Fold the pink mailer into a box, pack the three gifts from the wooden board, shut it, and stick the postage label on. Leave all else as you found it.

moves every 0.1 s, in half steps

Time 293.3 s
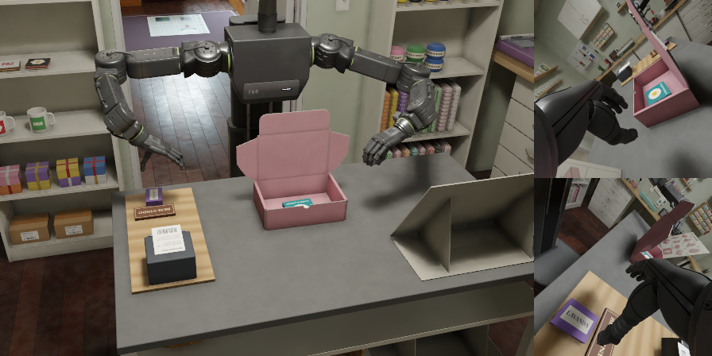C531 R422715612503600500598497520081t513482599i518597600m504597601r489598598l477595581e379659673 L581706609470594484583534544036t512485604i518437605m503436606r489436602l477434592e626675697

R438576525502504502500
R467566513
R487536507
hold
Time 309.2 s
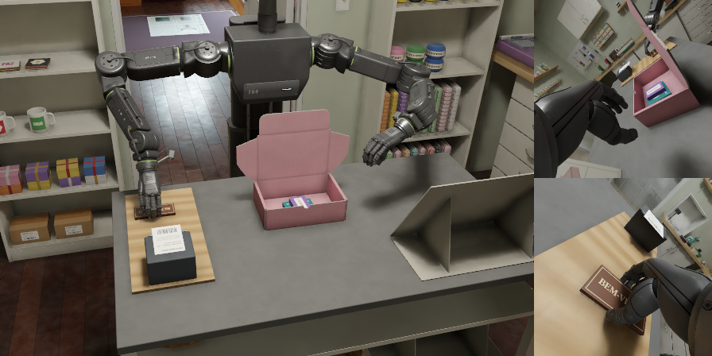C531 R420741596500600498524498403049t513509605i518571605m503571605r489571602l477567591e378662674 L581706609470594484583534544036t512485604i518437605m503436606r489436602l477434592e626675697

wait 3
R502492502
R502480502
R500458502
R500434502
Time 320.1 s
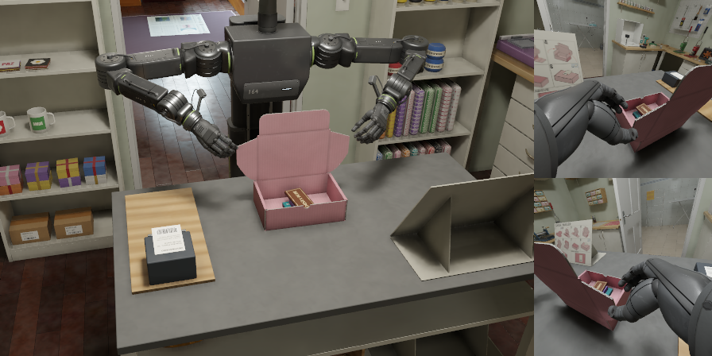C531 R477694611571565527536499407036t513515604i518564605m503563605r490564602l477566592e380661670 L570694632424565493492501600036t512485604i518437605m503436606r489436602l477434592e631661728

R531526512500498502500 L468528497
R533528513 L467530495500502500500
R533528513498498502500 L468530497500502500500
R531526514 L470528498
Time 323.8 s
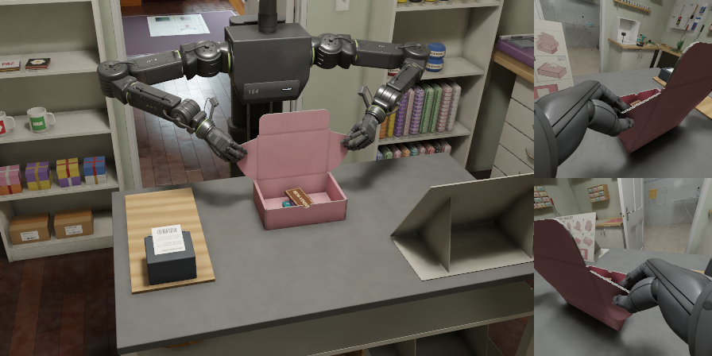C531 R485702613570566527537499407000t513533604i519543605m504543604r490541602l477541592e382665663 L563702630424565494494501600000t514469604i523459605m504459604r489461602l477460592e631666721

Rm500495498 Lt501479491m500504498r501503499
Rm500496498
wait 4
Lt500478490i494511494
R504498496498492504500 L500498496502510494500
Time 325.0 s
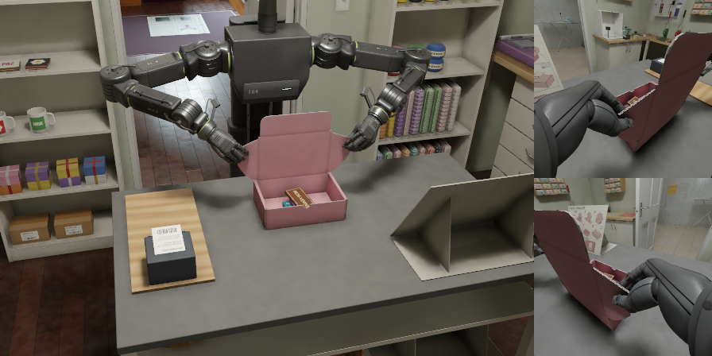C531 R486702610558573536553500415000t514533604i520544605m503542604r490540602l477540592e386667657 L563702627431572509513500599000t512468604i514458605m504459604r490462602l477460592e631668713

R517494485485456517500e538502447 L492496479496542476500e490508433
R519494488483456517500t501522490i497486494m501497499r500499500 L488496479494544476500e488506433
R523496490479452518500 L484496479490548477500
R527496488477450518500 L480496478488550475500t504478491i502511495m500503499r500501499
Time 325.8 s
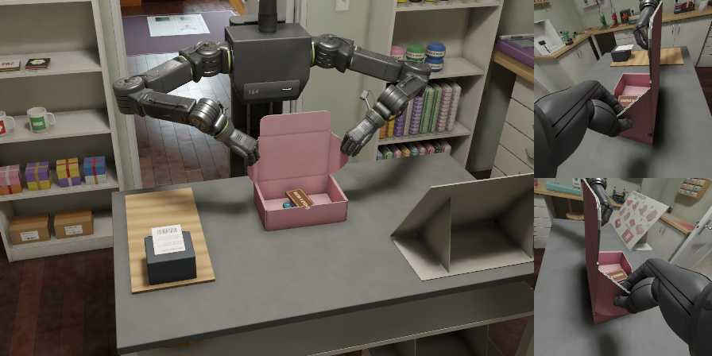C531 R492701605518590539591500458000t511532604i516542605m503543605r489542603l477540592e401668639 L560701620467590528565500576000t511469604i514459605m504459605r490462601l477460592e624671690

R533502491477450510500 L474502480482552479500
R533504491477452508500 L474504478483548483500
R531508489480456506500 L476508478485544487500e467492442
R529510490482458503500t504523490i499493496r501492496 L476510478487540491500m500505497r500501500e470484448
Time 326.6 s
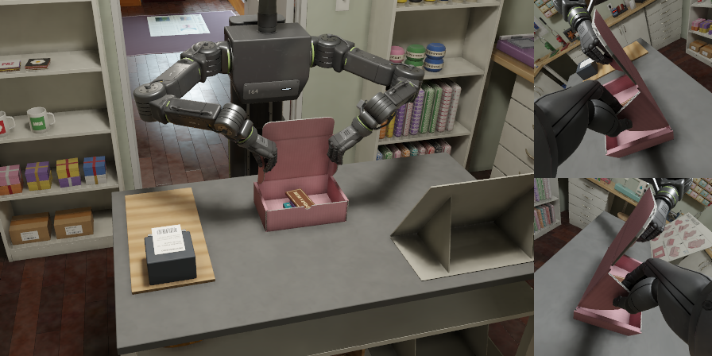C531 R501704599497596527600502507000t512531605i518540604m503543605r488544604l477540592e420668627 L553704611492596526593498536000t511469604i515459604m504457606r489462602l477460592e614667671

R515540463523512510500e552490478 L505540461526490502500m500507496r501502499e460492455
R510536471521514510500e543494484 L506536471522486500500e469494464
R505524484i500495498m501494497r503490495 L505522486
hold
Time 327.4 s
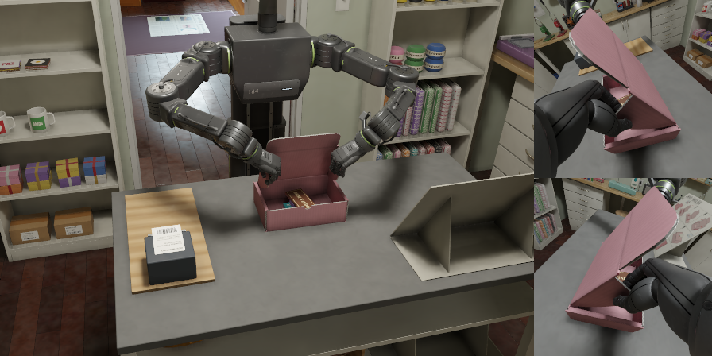C531 R503709594494592539600506502000t512532604i518541604m504545606r489539602l477540592e427666623 L554710605489592538591494541000t510469604i515460604m503457606r490462602l477460592e608666665

R493488513492504499500t500499500i499500500m500499500r500501500 L501486516492494499500t500499500i500501500m500501500r499500500
R487478517488506497500i500501500m500501500r500501500l500501500 L504476526488492499500t500501500i500499500m500499500r500499500l500499500
R484470521486506495500t500499500i500502500m500502500r500502500l500502500 L505468532486490499500t500501500i499498500m500498500r500498500l500498500
R481470516492512497500t500499500i500502500m500503500r500503500l500503500 L508470527492484499500t500501500i499497500m500497500r500497500l500497500
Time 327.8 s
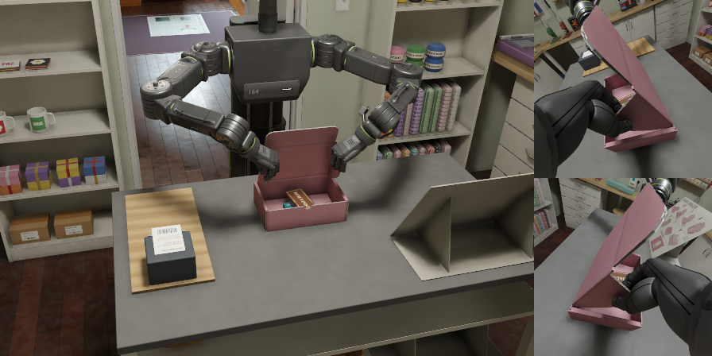C531 R501707596496594534600505499003t512529605i518542605m504547606r489539602l477540592e422664625 L555707608489594532590496544002t510472604i514459605m503456606r489461602l477459592e613664670

R480474506502522498500t500498500i500503500m500503500r500504500l500504500 L513476515502474502500t500502500i499496500m500496500r500496500l500496500
R479480494512532501500t500493499i500510500m500508499r500513501l499512501 L520482504512466505500t501507499i500489500m500489499r500486501l499486501
R479484490518536501500t501487499i500516501m500513499r500515501l499519500 L524484500517464507500t502513499i501484500m501488499r499481500l499481500
R477478486520540500500t501481498i500520501m500513499r500517500l499520500 L528476500519460509500t503519499i502481501m501485500r500478500l500482500
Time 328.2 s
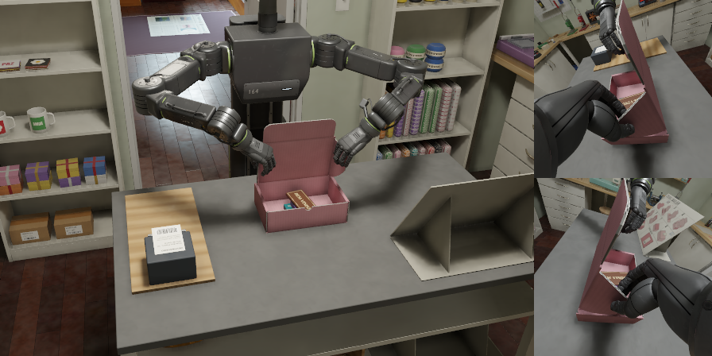C531 R498703595502593538598505483020t512521605i518551605m504555605r489551602l476552593e417663628 L558703610481592534581495559020t511480604i514449604m503446605r489448603l476446593e617663675

R468466483522544500500t501481498i500516501m499513500r500517500l500514500e471484514 L536464499517458511500t503520498i502484501m500486500l500488500e518482527
R462454479522546498500t500492500l501511499e469480517 L542454499517454513500t501508500i502490500r501490500l501490499
R458448475522548496500t499501501e467480519 L548450496517452513500t500499501m500495500
R457456483522550498500t499505501e460484523 L546456504519450512500t499493501i501498500r500498500l500496499
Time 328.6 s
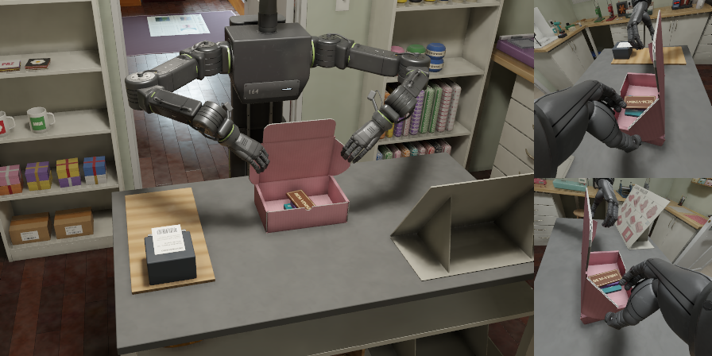C531 R493696592514587548590508458048t513506604i518567606m503567605r489567602l477569592e411660631 L564696609465587536562492578049t513494604i517433605m503433605r490432602l477432592e621659680

R456472500520554500500l500501500e453486534 L542472519519446510500
R453488514520556502500t500502500e443490543 L535486535519444509500i501500500
R454492522520556502500e440492549 L530494544519444507500
R454494526520556502500e444492551 L530494546519444507500
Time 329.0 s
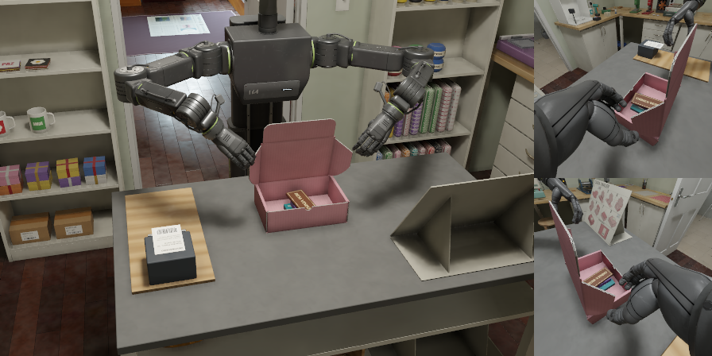C531 R485692593531581550572515432045t512510604i518567606m503567605r489568602l477570592e401658638 L570692613449580531534485593044t512489604i518432605m504432605r489432602l477430592e626657691

R454496526520556502500e450490550 L527496542519444507500
R456498524520556502500 L527498540519444507500
R458498526520556502500 L526498542521444506500
R464502529520556502500 L518500543521444506500
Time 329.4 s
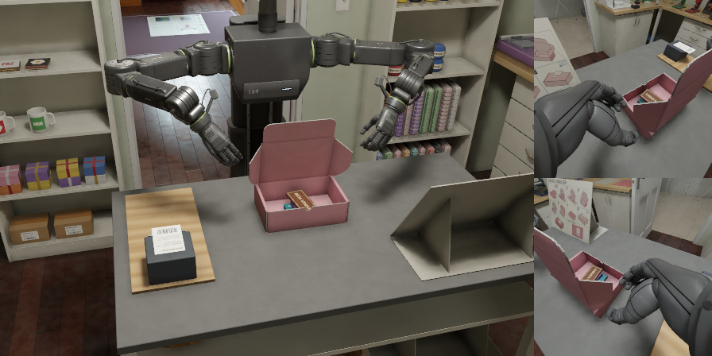C531 R478691597546575547545525414044t512510605i518567606m503567605r489568602l477570592e392656648 L575692619437575521502475597044t512489604i518433605m504432605r489432602l477430592e630656704

R473508536520558504500 L508508544521442506500
R491514539520558504500 L489516539519442507500
R511520539520556504500 L470520531519444507500
R529522538520556502500 L458522522519444507500
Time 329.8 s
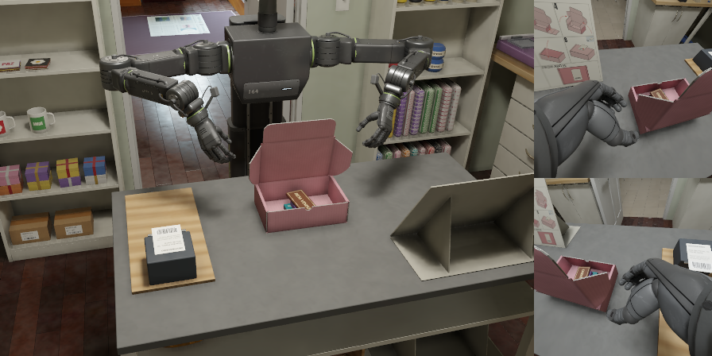C531 R476693603560571537513537408044t512510605i518567606m503567605r489568602l477570592e387657655 L574694626430571506470464588044t512489604i518433605m504432605r489432602l477430592e631657712

R537524535520556502500 L451524514519444507500
R534518529516548503500 L459518509515452507500
L472510506
L488502505504488502500
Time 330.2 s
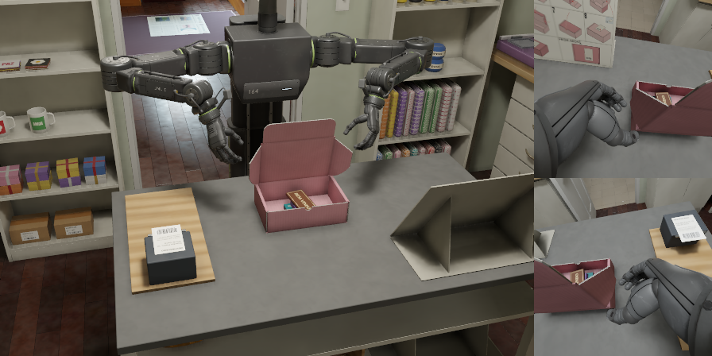C531 R482697607567569526486546412044t512510605i518567606m503567605r489568602l477570592e388656653 L567697627428569492449455573044t512489604i518433605m504432605r489432602l477430592e631656710

L496500502
hold
R500500502
R512502501 L492500495
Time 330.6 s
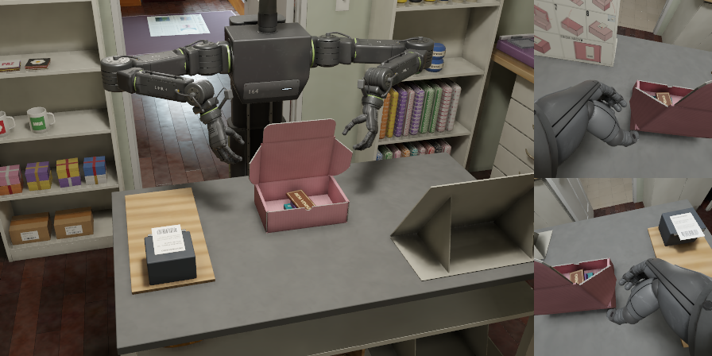C531 R482697607568569525485546413044t512510605i518567606m503567605r489568602l477570592e389656652 L566697627428569492448454572044t512489604i518433605m504432605r489432602l477430592e631656709

R536502499498502498500 L477502484498500500500
R548502494e533490459 L468502473
R545504488 L469504468
R537504485498500500500 L475504470498500500500
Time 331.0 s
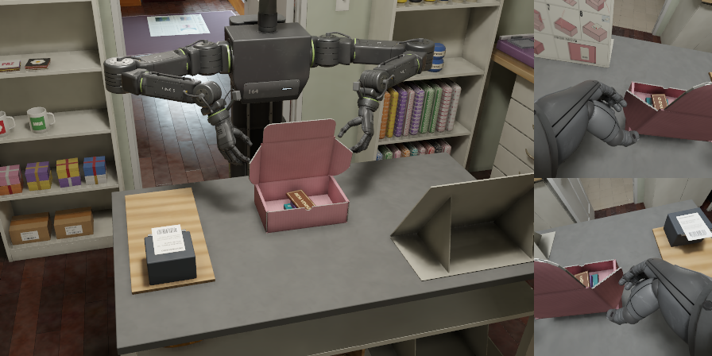C531 R489698606568569524485546412044t512510605i518567606m503567605r489568602l477570592e393655647 L562698623428569491448454572044t512489604i518433605m504432605r489432602l477430592e630656703

R531504489 L478502476e491490465
R532502493 L476502480
R532500495 L474500482
R530500498i500500499 L475500484
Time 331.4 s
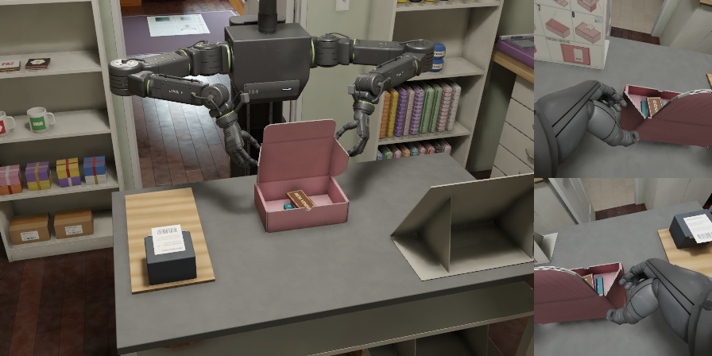C531 R495698604568569524485545412045t512510605i517568606m503567605r489568602l477570592e397655642 L558698619428569491448455572044t512489604i517432605m504432605r489432602l477430592e628655697

R528500500i501500499 L473500488
R524500504 L477500492i500500501
R522500504 L480500496
R520504498502500500500 L485506489502500500500i501501501
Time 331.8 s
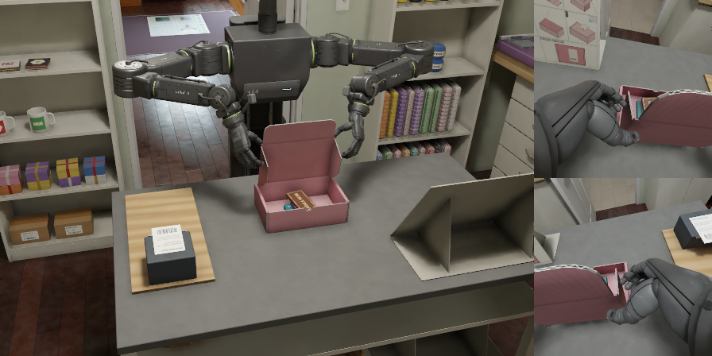C531 R499699604568569524485545412045t512510605i517569605m503567605r489568602l477570592e401655639 L554698616428569491448455572045t512489604i517431606m504432605r489432602l477430592e626654692

R519516482506500502500 L492516477506500502500
R516524471510500501500i501499501 L499526466510500503500i501502500
R511530467512500501500 L503530464512500503500
R510532469512500503500i501498501 L505532467512500503500i500502499
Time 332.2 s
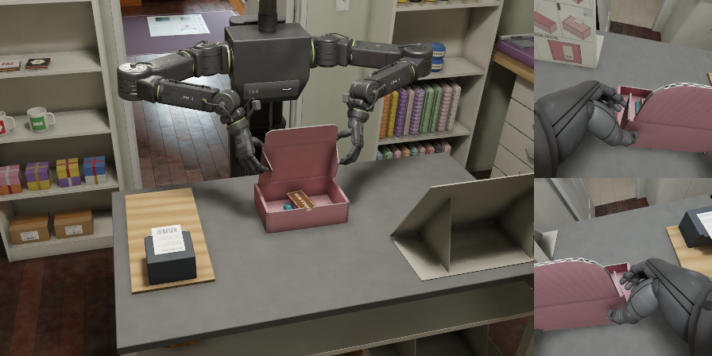C531 R502702599568568528484550415045t512510605i518568605m503567605r489568602l477570592e405656635 L554702611427568494448451570044t512489604i518432606m504432605r489432602l477430592e624655687

R506532473512500503500e525504482 L506532473512500503500
R506532475512500503500i500499500 L504532478512500503500
R506534477512500503500 L504534478512500503500
R506536479512500503500t500501500 L504536480512500503500t500498500i500499500
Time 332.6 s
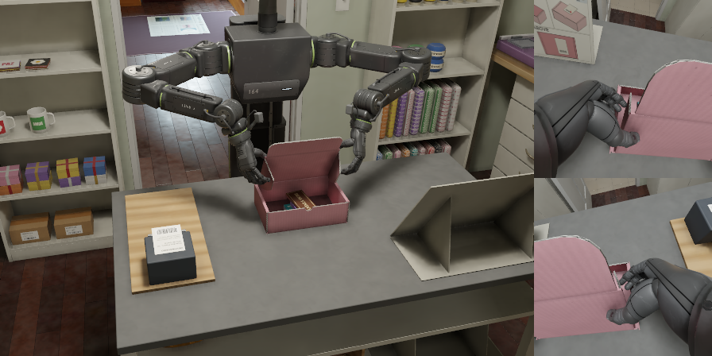C531 R503708595566567533484556419045t512510605i518567606m503567605r489568602l477570592e409657632 L555708607426567500450444566045t512491604i518433605m504432605r489432602l477430592e622657682

R505536484512500503500 L505536482512500503500t500497500
R503536486512500503500 L503536486512500503500
R503536490512500503500 L501536488512500503500
R503536492512500503500t500502500i499499500 L501536492512500503500t500496501
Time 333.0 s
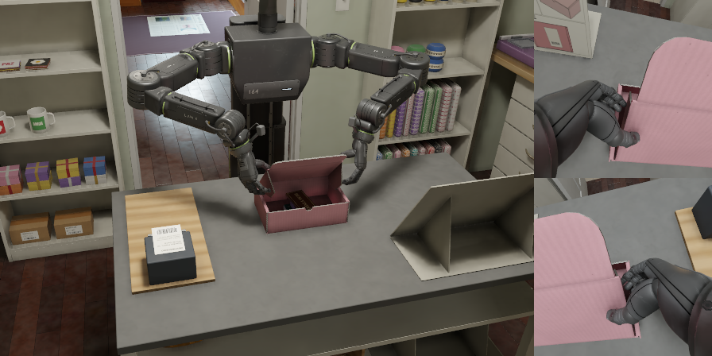C531 R504714592565566538483562423045t512510605i518568606m503567605r489568602l477570592e413660630 L555714604425565505451438561046t513491604i518432605m504432605r489432602l477430592e620660679

R502536496512500503500 L502536494512500503500
R502528498510500503500 L500530498510500501500
R500516500t500502500 Lt500496500i500502501
R500506502i500497500 Lt500495499i500504500m500502499r500504500l500505500
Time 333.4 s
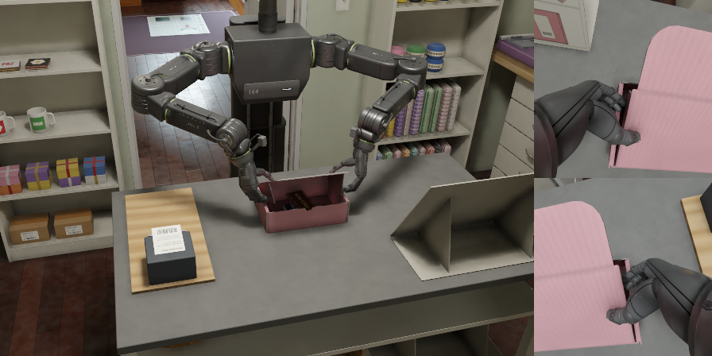C531 R504719591564564543482566428045t513510605i517569606m503567605r489568602l477570592e415662628 L556719603424564510452434557046t514490605i518431605m504432605r489432602l477430592e618662676

Rt500503500i500497499 Lt500487498i500508499m500504499r500505500
Ri501497499 L498500502t500479496i500512498m500506499r500505500
Rr500501500 Lt500483497i500509499m500504499l500502500
Ri501496500 Lt499488498m500504500r500503500l500503500
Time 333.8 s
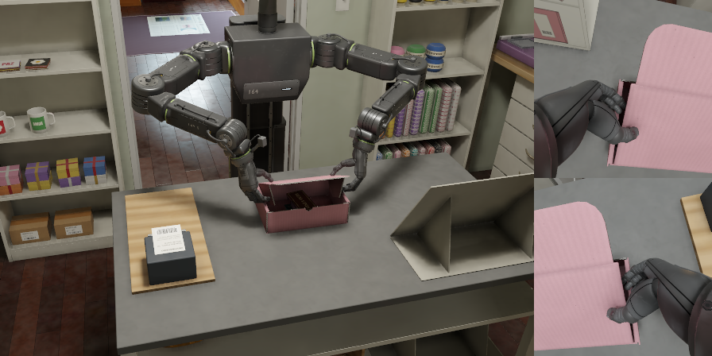C531 R504719591564564543481566428043t513513605i517568605m503567605r489568602l477570592e415662628 L555719603424564510452434557032t515482604i517437605m504438604r489437602l477435592e618662676

Rt500499500 Lt498498500i500502501m500501501r500504500l500505500
Li500502500r500504500
Rt500498500 Lt498499500
Lt498499500i501500500
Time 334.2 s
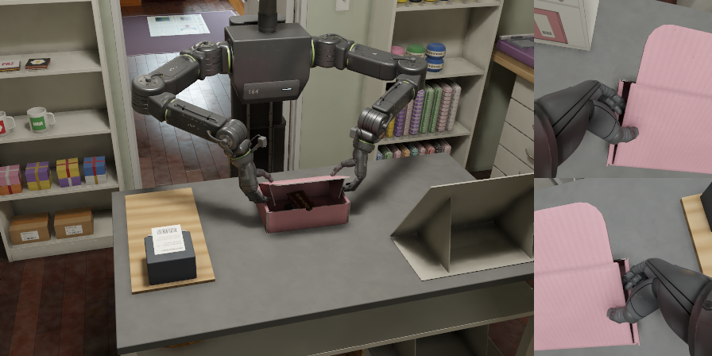C531 R504719591564564543481566428043t513512605i518567605m503567605r489568602l477570592e415662628 L556719603424564510452434557033t514484604i517438605m504439605r489441602l477440592e618662676

Lt498499500m500499500
R498500500 L502498504500500500500t498500500i501498500
R496504498502500500500 L509492507502500502500t498500500
R492506495 L517482511504500502500t498500500
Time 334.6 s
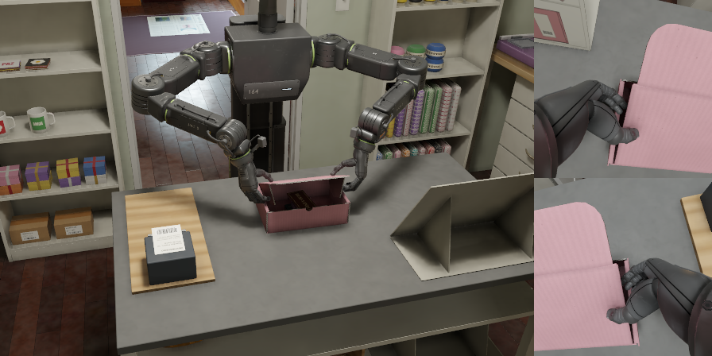C531 R503720591564564543481567428043t513511605i518566605m503567605r489568602l477570592e415663628 L556719603424564510452433557036t513486605i518436605m504438605r489442602l477440592e618662676

R489508493504500502500 L521466508t499500500e507480507
R489508493i500501501 L518454503496508498500i500500501m500498500r500493500l500493500
Rt499504500m500502500 L512444495483526493500t500503500i500497500m500495500r500491500l500491500
Rt499506499i500502500 L507440489471542488500r500492500l500492500
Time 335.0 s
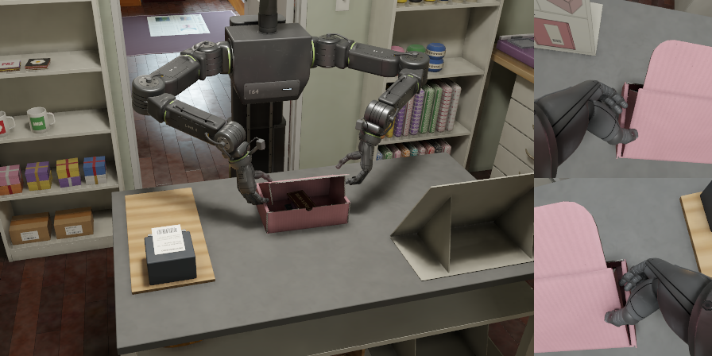C531 R502720590563564544481568429047t514506605i518566606m503565605r489568602l477570592e416663628 L560712604425565512454435560038t512486605i518435606m504436605r489436602l477434592e620659678

Rt499504500i500498500m500500501r500496500l500497500 L505436488461554485500t500503500l500496500
Rt499509500i500495499m500499500r500492500l500492500 L503436486457560483500r500498500
Rm500499500r500492500 L497434482455562484500
Rm500499500l500495500 L488438475455562484500
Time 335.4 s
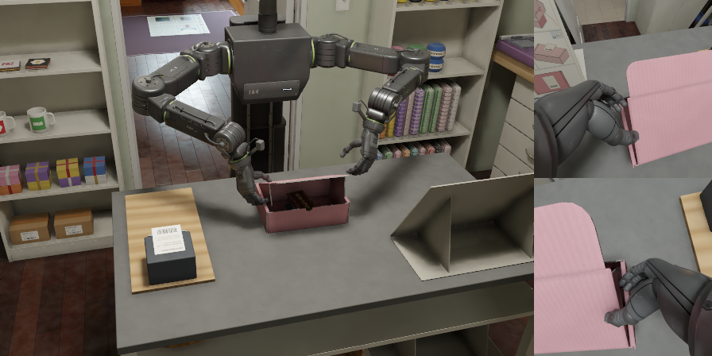C531 R502721589563564544481568429045t513506605i517564605m503564605r489562602l477563592e416663628 L561702601437575519475457586044t512489605i518432605m504433605r489432602l477430592e620657680

L477446466457562483500
L467458461457564483500e477494466
L458472457457564483500
Rt499506500i500499500 L454480458455562484500
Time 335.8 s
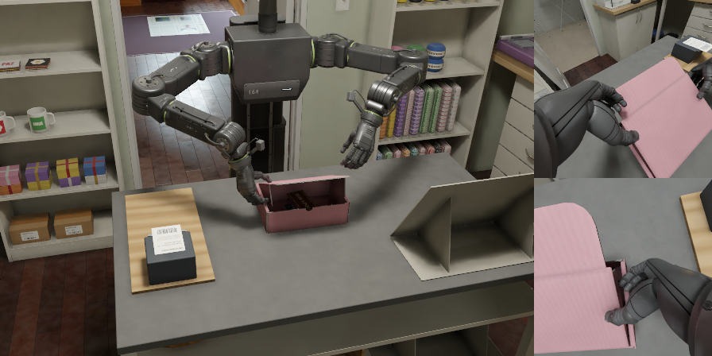C531 R502721589563564544481568429044t513507605i517563605m503563605r489560602l477562592e416663628 L556694595452586519508482598044t512489605i518432605m504433605r489432602l477430592e617656675

Rt499504500m500501500 L451490462455562484500
L451494464455562484500
Rt499503499i501500500 L451498468455562486500
L451498470455562486500
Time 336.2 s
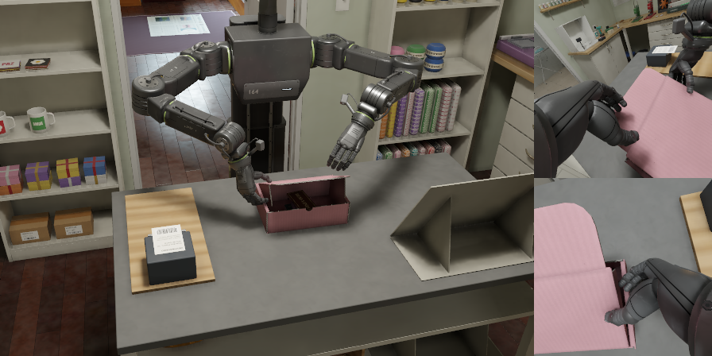C531 R502721589563564544481568429044t513507605i517563605m503563605r489560602l477562592e416663628 L548693587467594510544506590044t512489605i518432605m504433605r489432602l477430592e611659668

Rt499503500i500501500 L452498472455562484500
Rt499503500 L454500474455562484500
Rt499502500 L456502474457560483500e459522465
Rm500501500 L460504473463550487500e457518463
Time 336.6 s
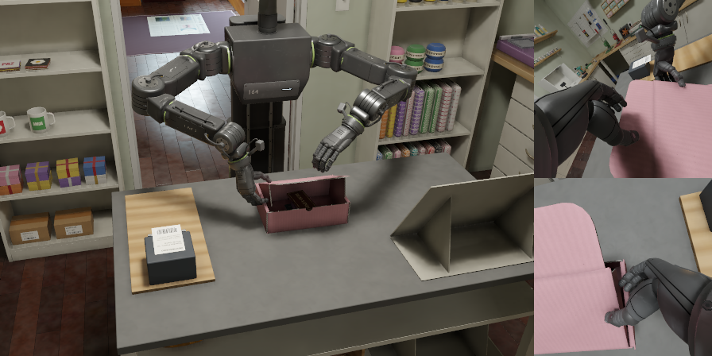C531 R502721589563564544481568429045t513506604i517564605m504564605r489560602l477562592e416663628 L540693582477597495575521563044t512489605i518432605m504433605r489432602l477430592e605664662

L463506469475532492500e455512464
L471516462e455510468
Rt499504500 L487538459e455520470
R496496502 L501560458
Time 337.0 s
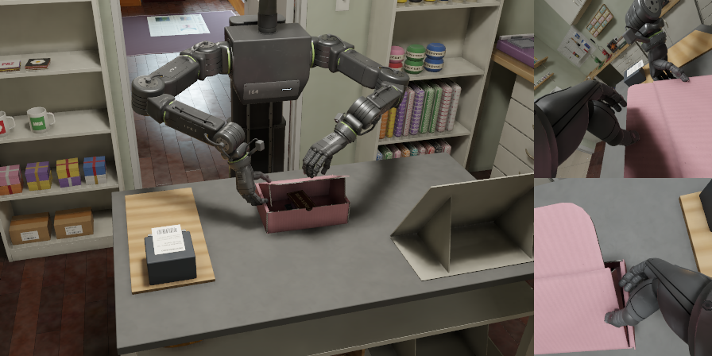C531 R502721589563564544481568429046t513506604i517564605m504564605r489560602l477562592e415663628 L535696575479597488583524549044t512489605i518432605m504433605r489432602l477430592e598666656

R484486505i500499500 L507576463
R469474513494492498500t500504500i500501500m500503500r500508500l500508500 L508576469
R454460530481470493500i501503500l500507500 L507558481
R448452546467450491500l500506500e433486544 L503538490
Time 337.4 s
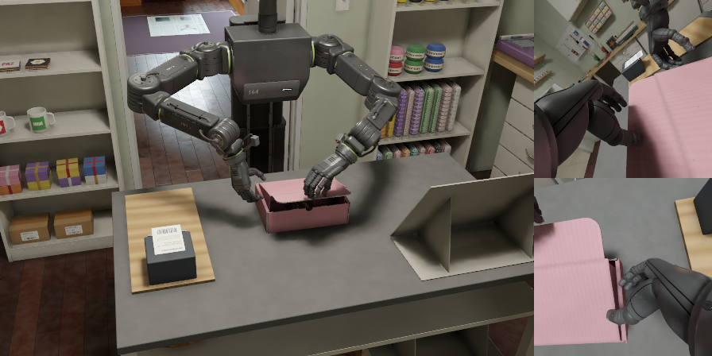C531 R497717591562565545486565426043t513510604i517566605m503566605r489565602l477567592e410662631 L536709569479597488583524550044t513489605i518432605m504433605r489432602l477430592e591673653

R445450559459438487500i500502500l500502500e424486556 L502524496
R449452566455434488500 L502522498
R460460575455434488500 L502520498
R477474584455432488500 L502522498
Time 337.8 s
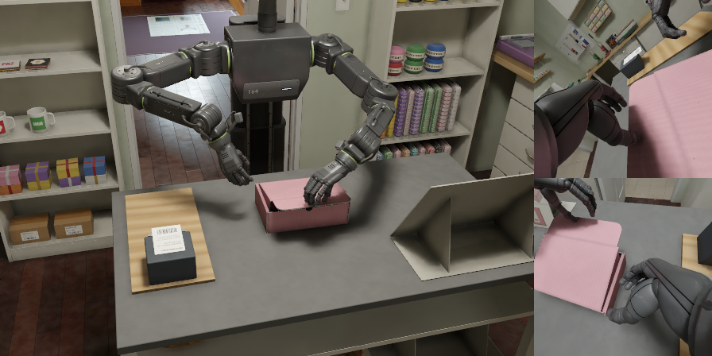C531 R488710602549573547520543412044t513511604i517568605m503567605r489568602l477569592e397660642 L536713568479597488583524550044t513489605i518432605m504433605r489432602l477430592e590675653

R499492590457432487500 L504524498
R521508591457432487500 L504526498t499499500
R539520587457432487500 L504528498
R553528580455434488500 L502528498
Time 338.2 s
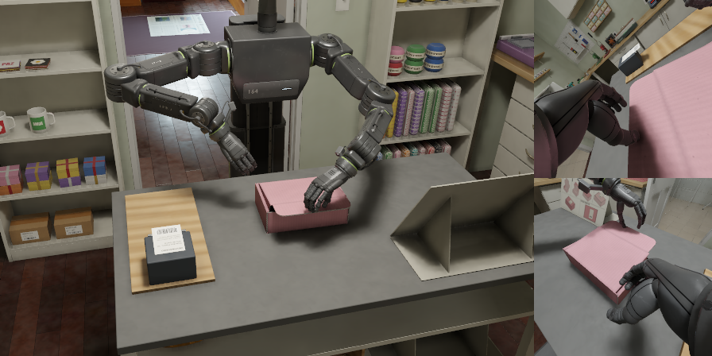C531 R489710617536583543557517420044t513511604i517568605m504567605r489568602l477569592e392662648 L537717567479597488583524550043t513489605i518432605m504433605r489432602l477430592e588677653

R560534573455434488500 L502526498
R565540565457434487500e537522463 L502524500
R571544556457434487500 L502520500t499500500
R576546548455434488500 L502518502
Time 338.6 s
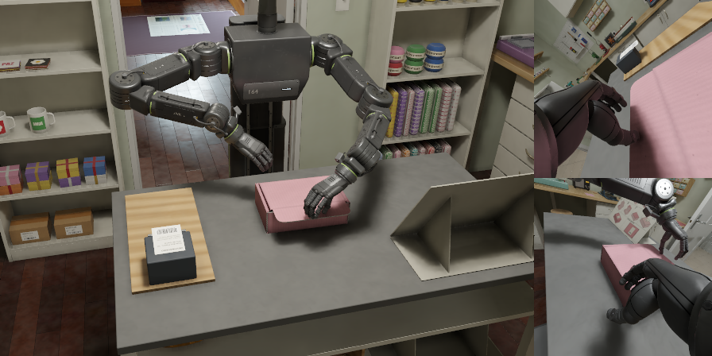C531 R500717627526591532585494447044t513511604i517568605m504567605r489568602l477569592e397666643 L537722566479597488583524550043t513488605i518432605m504433605r489432602l477430592e586679652

R579546540455434488500 L500516502
R581548532455434488500 L500516504t499501500
R582550525455434488500 L500516504
R582550521459438487500 L500516504
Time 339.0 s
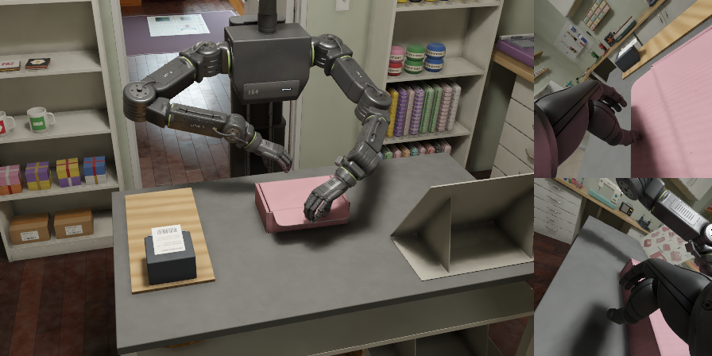C531 R514726632523596516597478488044t513511604i517568605m504567605r489568602l477569592e409672633 L537725566479597488583524550043t512488604i518432605m504433605r489432602l477430592e585681652

R582552517465448489500e591530456 L500516504
R573544510473462492500e581524465 L498516506t500502500
R552528492e556514477 L498516506t501503500
R527512482e531504487 L499518508t503504500
